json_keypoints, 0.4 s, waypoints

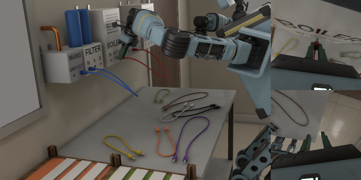R 369 -340 230, 0 1 -100, 44 -90 -1, 35. L 621 292 343, 48 0 -88, 0 -100 0, 15. Base. Camera -45 1656 613, 39 -88 -28, -92 -39 -7
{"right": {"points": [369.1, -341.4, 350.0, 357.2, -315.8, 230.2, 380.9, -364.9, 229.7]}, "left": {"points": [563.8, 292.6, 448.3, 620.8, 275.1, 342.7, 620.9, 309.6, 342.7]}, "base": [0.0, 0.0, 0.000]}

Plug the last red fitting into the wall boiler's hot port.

{"right": {"points": [369.8, -341.2, 349.8, 357.7, -315.6, 230.0, 381.5, -364.7, 229.6]}, "left": {"points": [573.0, 292.8, 448.2, 630.2, 282.5, 342.7, 630.3, 302.5, 342.7]}, "base": [0.0, 0.1, 0.000]}
